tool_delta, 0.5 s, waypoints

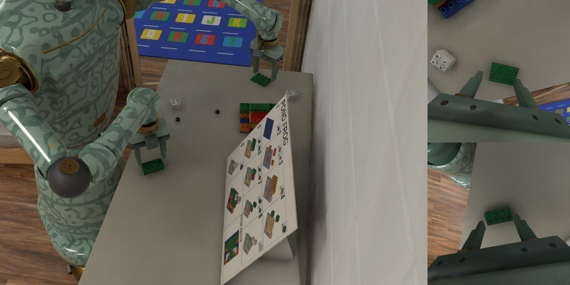R -183 1000 921, 0 100 -1, 92 0 38, 61. L 182 1014 1340, 1 100 -1, -75 1 66, 68. Base. Camera 1790, 0 71 70, 100 0 0

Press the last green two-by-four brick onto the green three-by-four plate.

R500500500 L502509507499500500494 B500500500
